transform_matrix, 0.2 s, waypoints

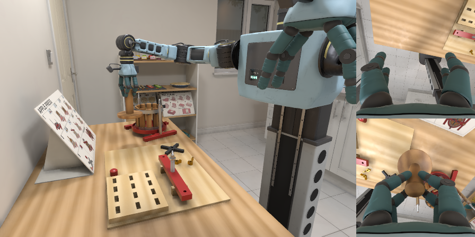R 428 -496 1038, 1 0 -100, 9 -100 0, 11, tips 19 -15 129, 19 12 130, -19 10 130, -19 -13 129. L 409 291 1167, 0 0 -100, 0 -100 0, 112, tips 19 66 131, 19 -66 131, -19 -66 131, -19 66 131. Base. Camera 744 470 1212, -49 -82 -28, -86 51 0
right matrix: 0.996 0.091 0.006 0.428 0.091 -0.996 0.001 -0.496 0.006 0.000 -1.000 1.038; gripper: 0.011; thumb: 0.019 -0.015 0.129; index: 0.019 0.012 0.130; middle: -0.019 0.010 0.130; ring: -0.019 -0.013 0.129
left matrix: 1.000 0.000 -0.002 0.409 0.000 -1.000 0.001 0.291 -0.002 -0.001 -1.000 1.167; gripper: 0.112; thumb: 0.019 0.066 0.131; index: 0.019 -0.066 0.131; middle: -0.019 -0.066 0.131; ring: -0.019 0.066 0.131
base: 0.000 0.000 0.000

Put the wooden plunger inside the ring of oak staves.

right matrix: 0.994 -0.109 -0.001 0.381 -0.109 -0.994 -0.006 -0.559 -0.001 0.006 -1.000 1.069; gripper: 0.000; thumb: 0.018 0.003 0.121; index: 0.019 -0.015 0.113; middle: -0.019 -0.015 0.115; ring: -0.019 0.013 0.115
